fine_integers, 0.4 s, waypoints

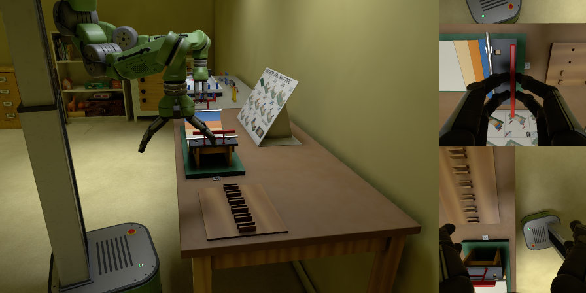R 240 -500 940, 0 -2 -100, -97 25 -1, 126, tips 19 -96 131, 18 96 132, -18 96 133, -18 -96 132. L 509 50 929, 0 -1 -100, 28 96 0, 4, tips 18 9 146, 18 -10 147, -18 -10 146, -18 10 146. Base. Camera 29 -1255 1259, 37 85 -37, 92 -40 0
24001,-49994,93989,19139,-24756,248,12610,1878,-9635,13135,1842,9631,13235,-1842,9612,13283,-1842,-9628,13238,50928,4964,92866,4479,31047,-78,389,1814,941,14645,1842,-1049,14655,-1842,-979,14630,-1842,1024,14609,0,0,0

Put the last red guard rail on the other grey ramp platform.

24029,-49997,93976,19131,-24745,268,12610,1878,-9539,13179,1842,9629,13254,-1842,9591,13288,-1842,-9627,13229,50881,4925,93570,4479,31046,-76,1591,1814,1614,14648,1842,-1703,14664,-1842,-1676,14640,-1842,1710,14615,-1,20,3
